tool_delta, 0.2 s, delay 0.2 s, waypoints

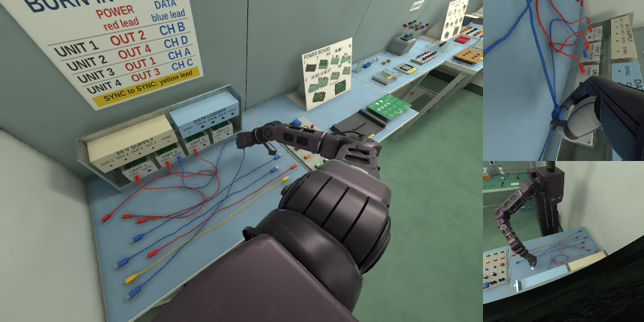R 4 585 493, -10 83 55, -97 4 -24, 5, tips 14 26 104, 13 50 105, 5 38 53, -9 36 47, -18 35 43. Base. Head -45 55. Camera 1525, 0 82 57, 100 0 0

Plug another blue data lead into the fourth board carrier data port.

R489508510488489488495t501506498i502494498m500500501r501499500l500500500 B500500500 E500500
